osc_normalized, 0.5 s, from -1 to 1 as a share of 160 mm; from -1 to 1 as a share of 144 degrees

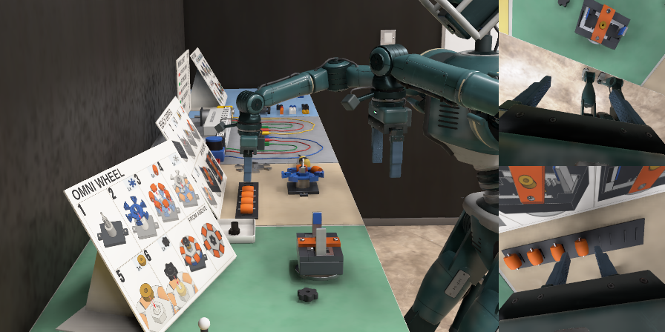R 552 -338 916, 5 0 -100, -13 -99 0, 46. L 339 259 1088, 0 0 -100, 0 -100 0, 110. Base. Camera 778 1640 1454, -11 -96 -25, -99 12 -2

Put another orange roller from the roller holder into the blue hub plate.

[0.002, 0.002, -0.118, 0.000, 0.000, -0.007, 0.16, 0.000, 0.000, 0.000, 0.000, 0.000, 0.000, -1.00, 0.000, 0.000, 0.000]
